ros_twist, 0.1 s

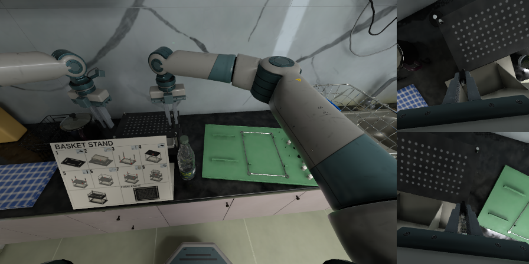R 624 118 1090, 0 0 -100, 18 -98 0, 16. L 600 402 1090, 0 -1 -100, -17 -99 1, 16. Base. Head 0 46. Camera 137 4 1523, 69 0 -72, 0 -100 0

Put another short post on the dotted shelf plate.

right_twist: {linear: {x: -0.013, y: -0.004, z: -0.078}, angular: {x: 0.00, y: 0.00, z: 0.00}}
right_gripper: {position: 0.000}
left_twist: {linear: {x: -0.024, y: 0.006, z: -0.071}, angular: {x: 0.00, y: 0.00, z: 0.00}}
left_gripper: {position: 0.000}
cmd_vel: {linear: {x: 0.000, y: 0.000}, angular: {z: 0.00}}
head: {pan: 0.00, tilt: 0.00}
